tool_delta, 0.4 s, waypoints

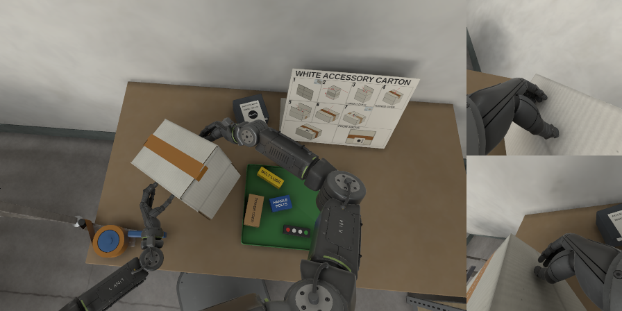R -106 874 359, -85 42 -33, -10 49 86, 8, tips 16 30 103, 18 51 105, 3 51 105, -11 52 102, -23 54 92. L -225 876 180, 56 1 83, 83 -7 -56, 55, tips 9 -5 106, 17 -71 107, 4 -75 106, -11 -81 102, -23 -81 89. Base. Camera 1066, 0 95 32, 100 0 0

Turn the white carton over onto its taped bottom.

R499485499498501501529t494471502i500500500m500501500r500500500l500501500 L510504499497499460517t505511498i500490499m500494500r500500500l500500500 B500500500
